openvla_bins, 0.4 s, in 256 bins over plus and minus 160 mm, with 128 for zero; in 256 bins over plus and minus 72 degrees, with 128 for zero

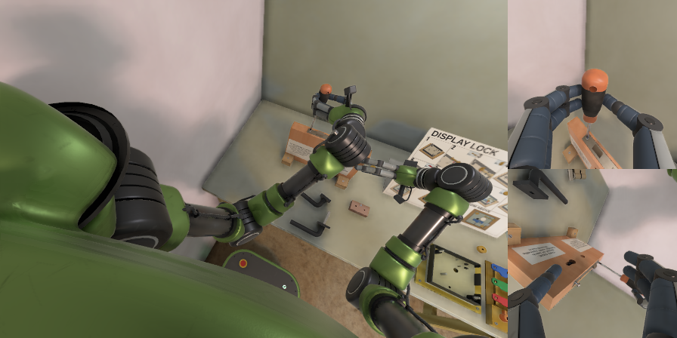R 357 -5 677, -78 -22 59, -56 -17 -81, 90, tips 0 -54 145, 12 53 147, -12 53 146. L 216 -216 640, -28 -65 70, 96 -26 14, 25, tips 0 22 144, 12 -20 146, -12 -21 146. Base. Camera 825, 0 -48 -88

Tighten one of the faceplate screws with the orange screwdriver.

128 128 128 128 128 128 181 128 128 128 128 128 128 128 128 128 124 128 129 128 152 174 21 128 128 128 128 128 128 128 128 128 128 128 128
